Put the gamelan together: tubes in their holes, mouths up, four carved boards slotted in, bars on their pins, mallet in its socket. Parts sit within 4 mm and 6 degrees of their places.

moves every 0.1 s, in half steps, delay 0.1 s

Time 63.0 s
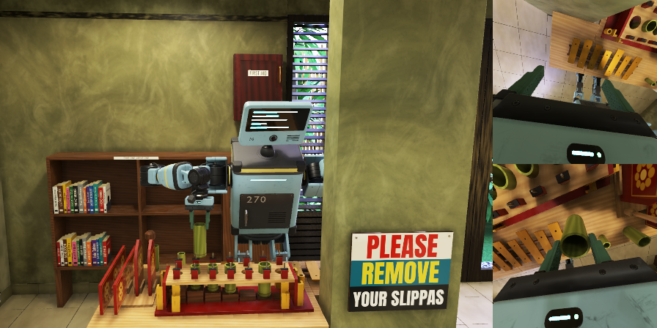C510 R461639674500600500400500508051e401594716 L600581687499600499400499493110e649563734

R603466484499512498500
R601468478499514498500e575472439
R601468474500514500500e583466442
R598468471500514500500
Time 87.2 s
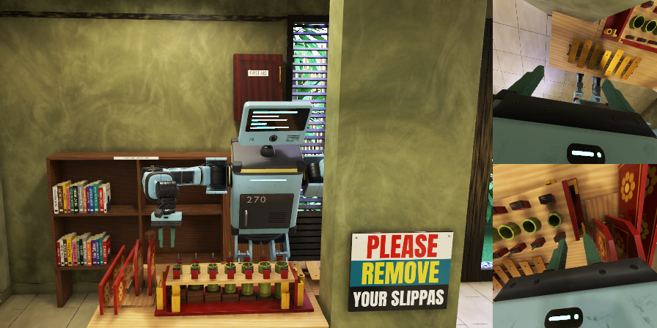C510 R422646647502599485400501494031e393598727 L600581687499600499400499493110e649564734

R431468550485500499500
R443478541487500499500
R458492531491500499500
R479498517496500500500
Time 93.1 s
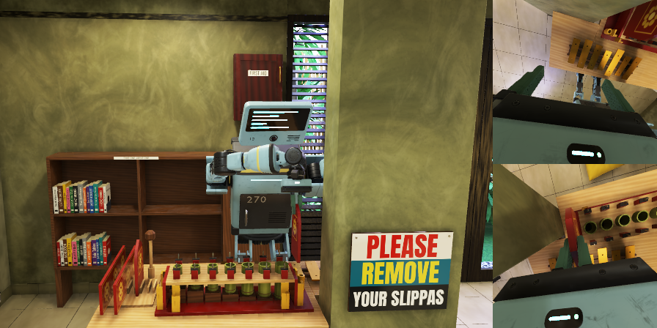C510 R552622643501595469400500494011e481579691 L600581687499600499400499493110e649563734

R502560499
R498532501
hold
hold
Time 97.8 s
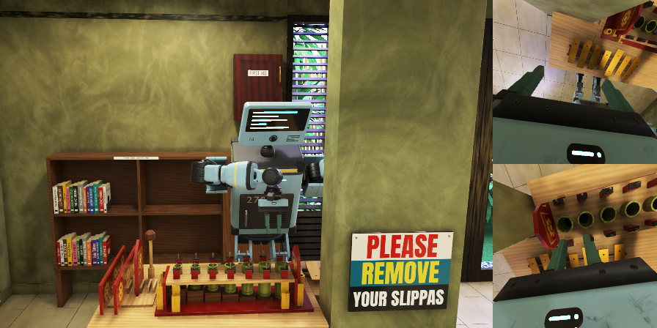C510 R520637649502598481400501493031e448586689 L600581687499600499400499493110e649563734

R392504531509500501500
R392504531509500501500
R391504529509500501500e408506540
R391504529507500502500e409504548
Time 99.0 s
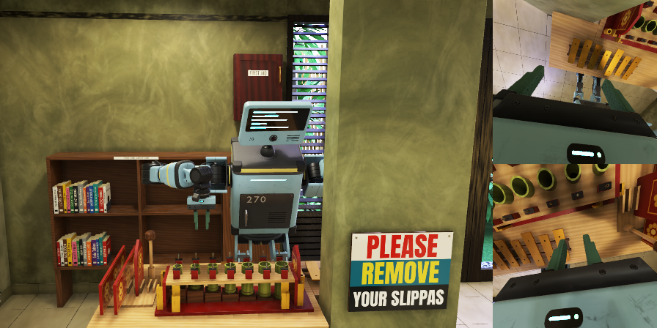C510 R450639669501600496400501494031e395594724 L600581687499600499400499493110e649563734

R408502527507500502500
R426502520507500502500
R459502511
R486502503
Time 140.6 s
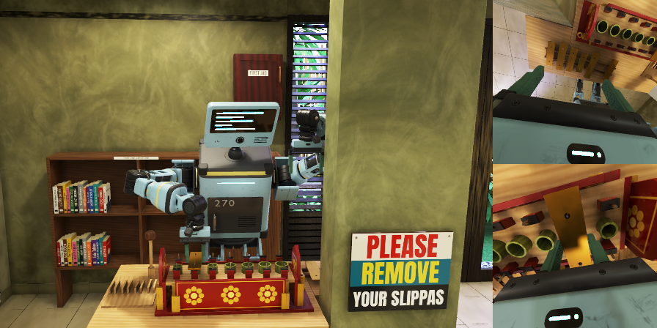C510 R455661636501600501400501493047e392595678 L562581670499600499400499493110e611563718

R500506500
R500502500
hold
hold
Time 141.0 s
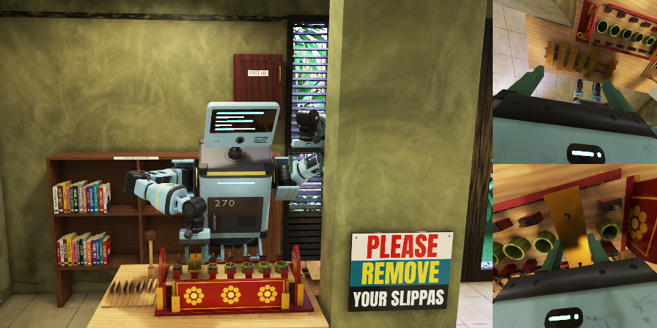C510 R455663636501600501400501493047e392596677 L562581670499600499400499493110e611563718

R500502500500500500510
R500502500500500500505
hold
hold
R501496502 L503502501
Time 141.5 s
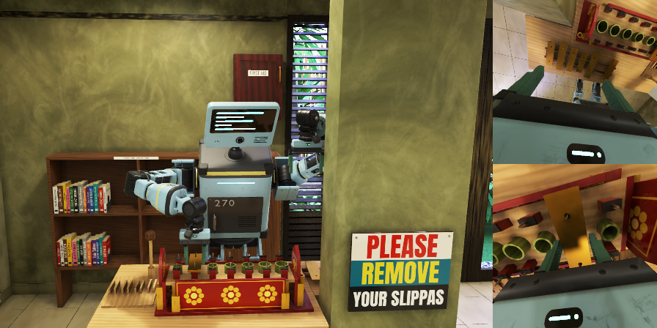C510 R455663636501600501400501493052e392596677 L562581670499600499400499493110e611563718

R501478502 L516516502
R498454501 L533536502
R484432504 L555558504
R467422508500502500518 L569574506500502500460
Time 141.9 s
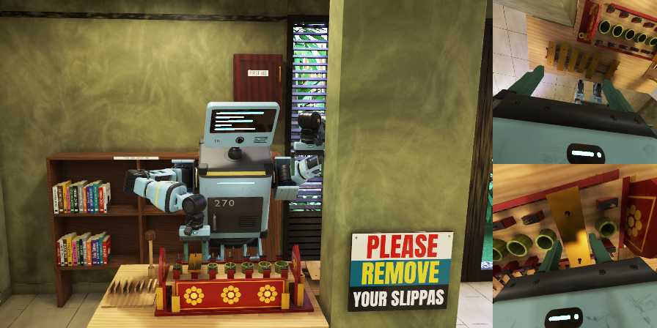C510 R454654636501600501400501493052e390592679 L569588671499600499400499493110e617569721

R441434514e449466535 L574582508500502500460
R422454519500500500500 L574582508500502500460
R408468523 L576582507500502500472
R406476523 L575582505
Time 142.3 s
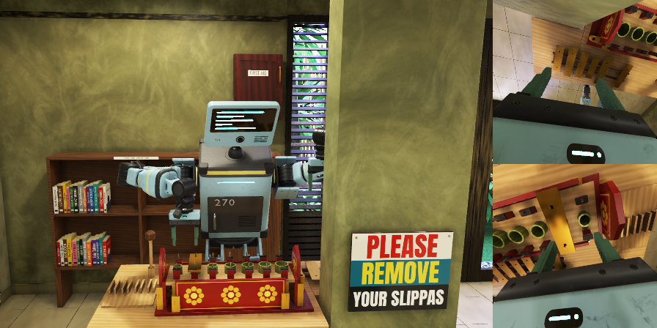C510 R441644639501600500400501494070e378587688 L583604672499600499400499494070e627582730

R406474523 L573580506
R406476523 L574582508
R406478523 L576582507
R408482523e451502557 L575582505499502498500
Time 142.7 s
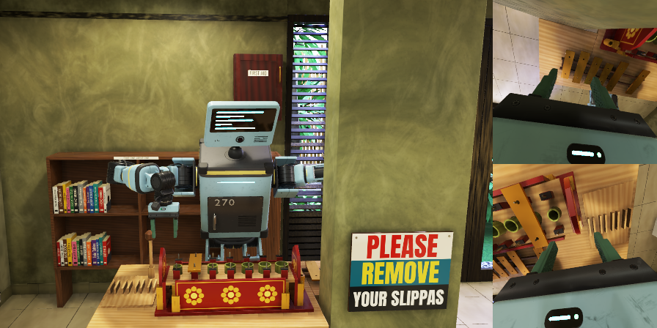C510 R418638645501600500400501494070e364589700 L601624673499600499400499495064e633592741

R424490519 L575582505
R446498514 L576582507500502500500
R471502507 L576582507
L573582506
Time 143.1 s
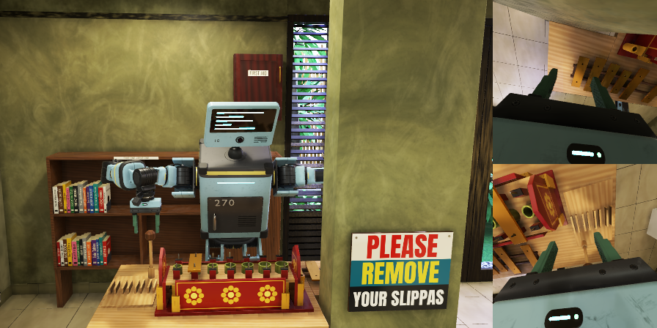C510 R406637648501600500400501494070e358590708 L616640675499600499400499496064e635600749

L575580505
L575582505499502498500
L573582506
L573580506
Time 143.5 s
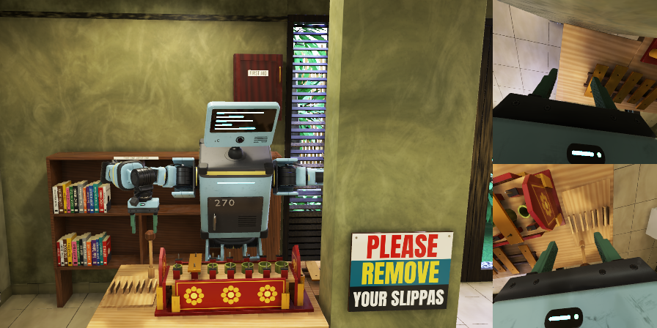C510 R406637648501600500400501494070e358590708 L632658676500600499400500497064e636603753

L576580507
L575582505500502500500
L575582505e500504478
L571578505e496502474
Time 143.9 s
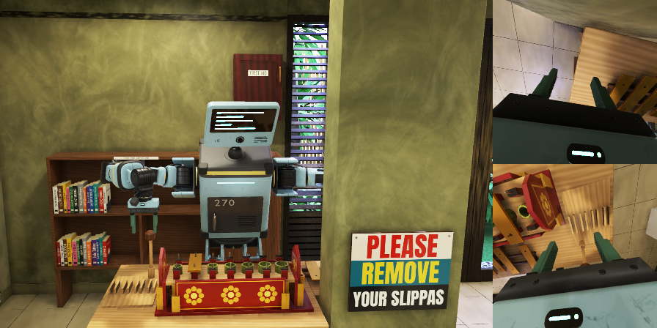C510 R406637648501600500400501494070e358590708 L651678677500600500400500498064e635605751

L559562503
L542546503
L522524502
hold
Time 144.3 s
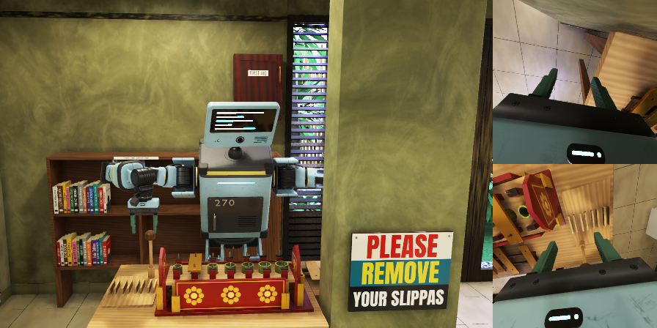C510 R406637648501600500400501494070e358590708 L660689678500600500400500498064e635607746

hold
hold
hold
hold
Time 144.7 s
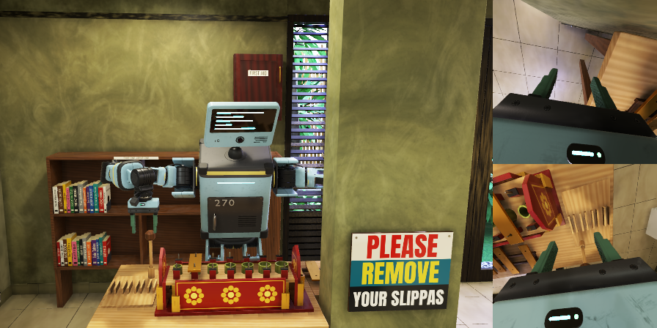C510 R406637648501600500400501494070e358590708 L660688678500600499400500498064e635607746

hold
R497500499
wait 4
B498496500
B496491500
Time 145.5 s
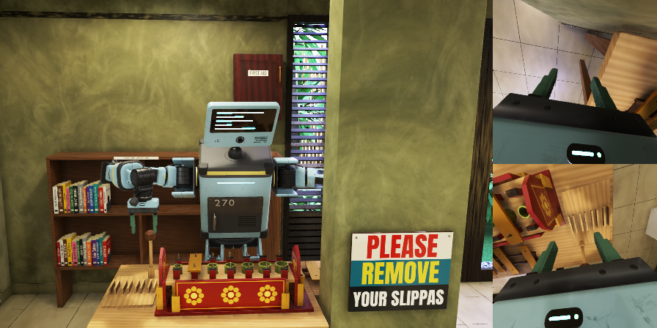C510 R405637648501600501400501494070e357590708 L660689678500600499400500498064e634607746

B494486500
B492481500
B490477500
B489473500
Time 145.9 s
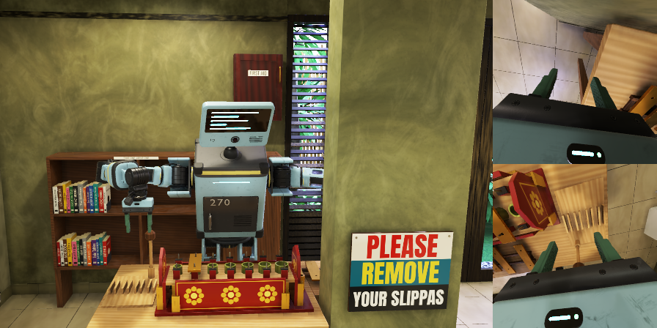C510 R396637652501600501400501494070e349590711 L650689681500600499400500498064e626607749

B488470500
B487468500
R500500500 B486465500
B485464500
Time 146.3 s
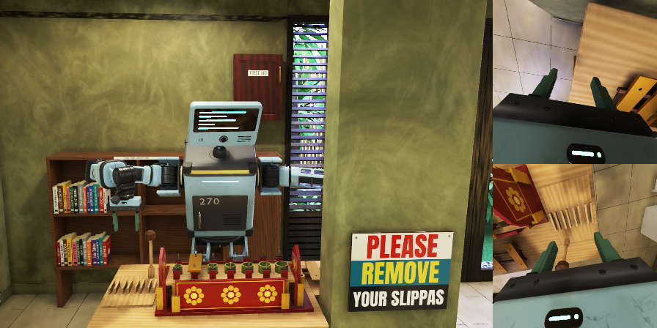C510 R383637656501600500400501494070e335590716 L638689685500600499400500498064e612607753

B484463500
B484462499
B485463499
B485464500
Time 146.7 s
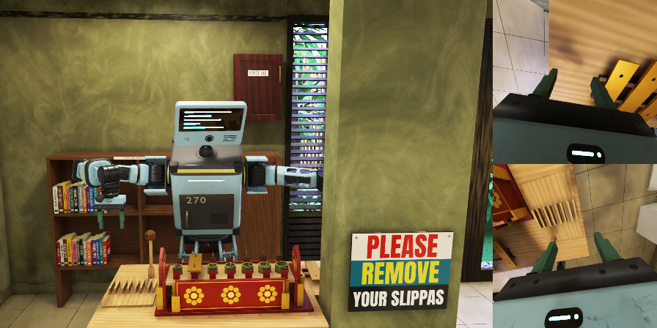C510 R366637662501600500400501494070e318590722 L620688691500600499400500498064e595607759

B486466500
B487468500
B488471500
B489475500
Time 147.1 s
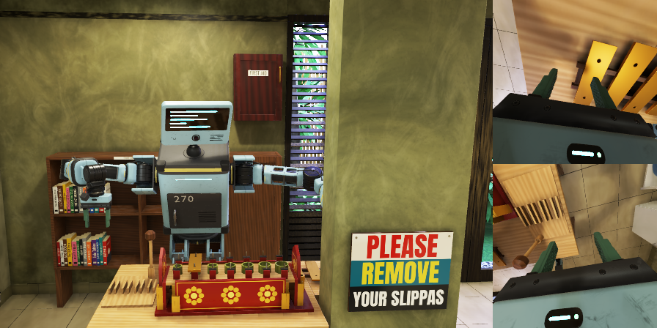C510 R352637667501600500400501494070e304590726 L606688696500600499400500498064e581607764

B491478500
B493482500
B495487500
B497492500
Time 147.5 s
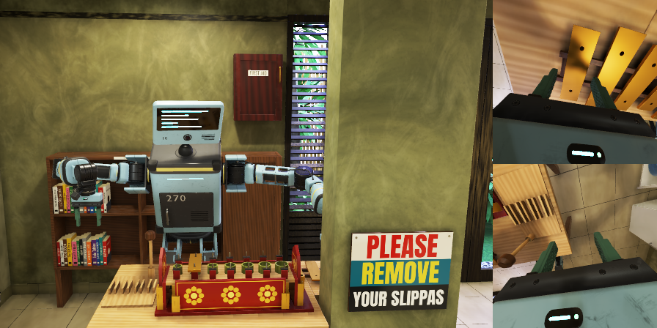C510 R343637669501600500400501494070e296590729 L598688699500600499400500498064e573607767

hold
hold
hold
hold
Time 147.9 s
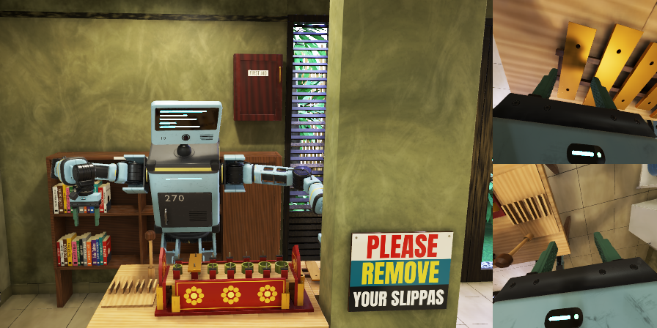C510 R343637669501600500400501494070e295590729 L597689699500600499400500498064e572607767

hold
L503518503
L507540506
L507548506
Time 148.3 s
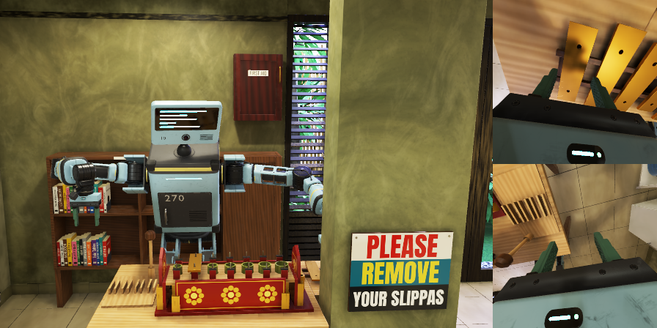C510 R343637669501600500400501494070e295590729 L598694700500600500400500498064e572608766

L503544501
L500526500
L500508500
hold
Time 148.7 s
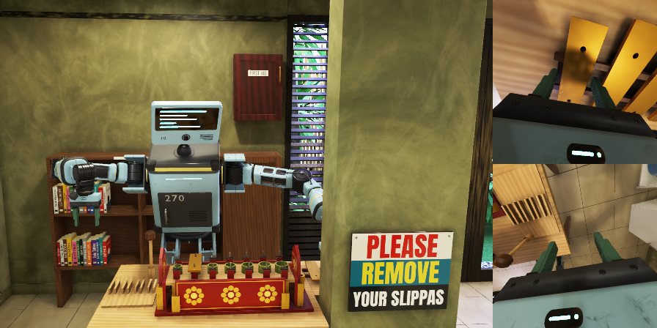C510 R343637669501600500400501494070e295590729 L598699700500600499400500498064e571609763

L498500501500500500472
hold
hold
hold
hold
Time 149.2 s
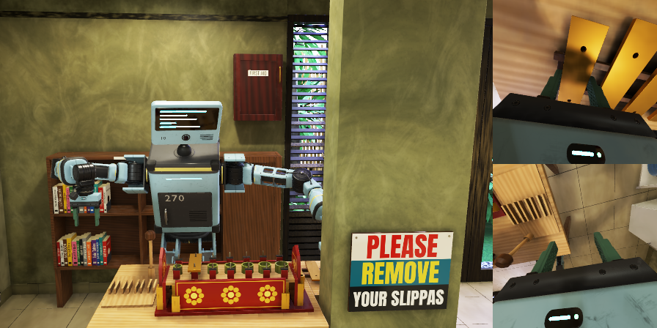C510 R343637669501600500400501494070e295590729 L598699700500600499400500498048e571609764

hold
L497476499
L491452499
L465432503
L435426510
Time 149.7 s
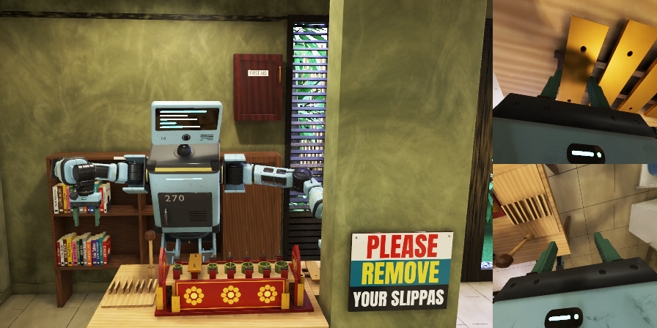C510 R343637669501600501400501494070e295590729 L597693700500600500400500498048e572607769

L412436510
L399454511
L393464507
L391466501500498500500
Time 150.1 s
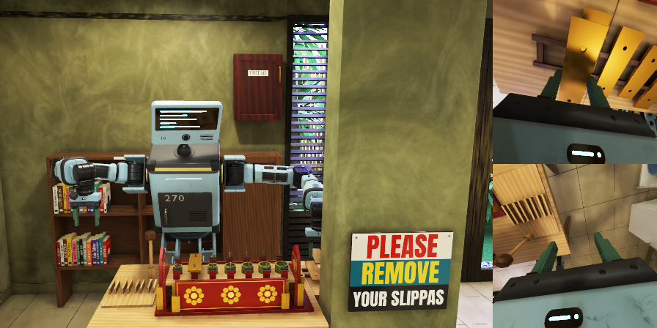C510 R343637669501600500400501494070e295590729 L578681702500600499400500498048e573606777

L392466497
L393466494
L394466487499500503500
L395466483e498488456
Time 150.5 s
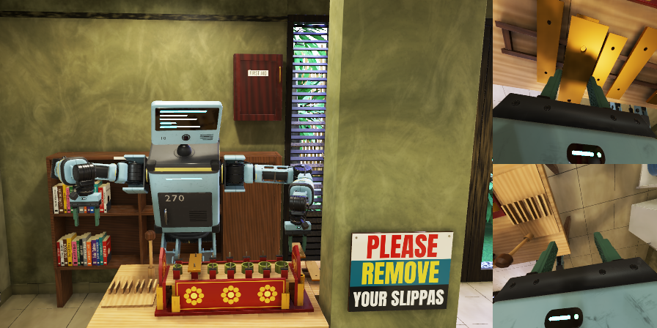C510 R343637669501600500400501494070e295590729 L555674702501600499400501497048e573605775

L394466476501498502500e492482441
L397464471e488478430
L401464465
L405462459500500500500
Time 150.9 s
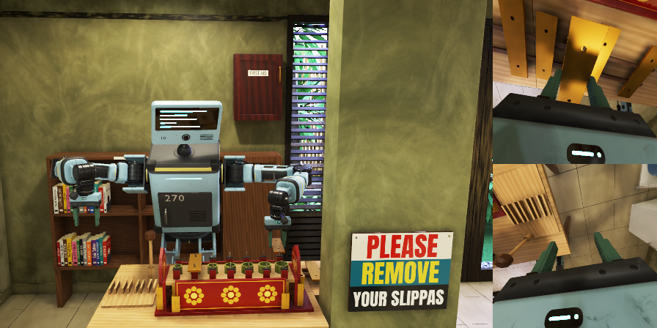C510 R343637669501600501400501494070e295590729 L530666695500600499400500496048e570601760

L406464455
L409464447
L413464441498498501500e453470411
L416464438
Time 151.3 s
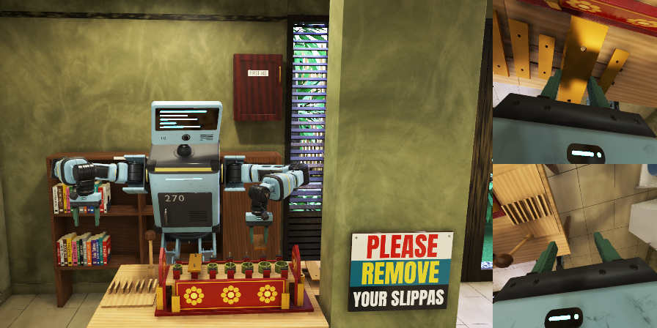C510 R343637669501600500400501494070e295590729 L512660686500600500400500495048e562596741

L420464432
L423466427500500500500
L428466423
L431464421e424480431
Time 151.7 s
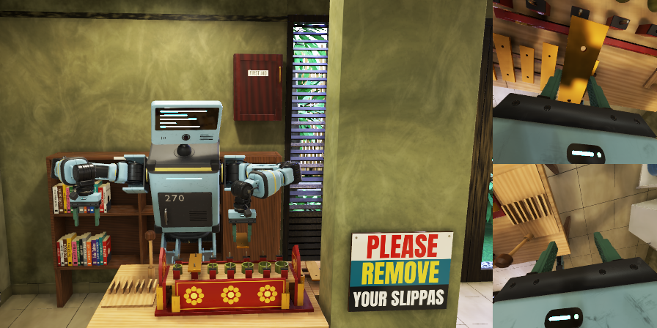C510 R343637669501600501400501494070e295590729 L495653671500600500400500494048e547592723

L436466417498498501500e420480437
L441466413e415486441
L444470410e408492443
L446476409e400500446
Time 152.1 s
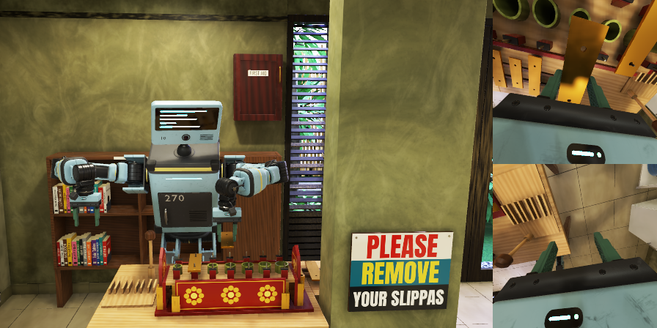C510 R343637669501600501400501494070e295590729 L479646650499600500400499493048e529589710

L452502414e401512454
L463530426e411526464
L481548456e446532478
L496548484e484528491
